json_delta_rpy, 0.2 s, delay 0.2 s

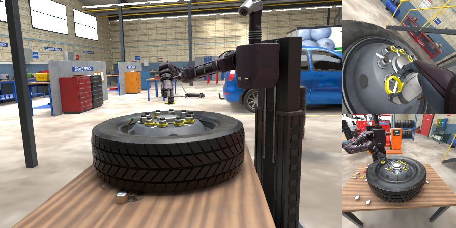R 479 -136 279, 0 1 -100, 30 95 1, 37, tips 13 12 104, 20 62 105, 6 62 105, -8 35 48, -18 34 44. Base. Camera 984 1214 463, -35 -92 -17, -93 36 -3

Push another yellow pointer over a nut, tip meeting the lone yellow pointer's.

{"arm": {"position": {"x": 2.6, "y": 9.3, "z": -6.3}, "rotation": {"roll": 0.2, "pitch": 0.2, "yaw": 1.0}, "grip": 0.28}}
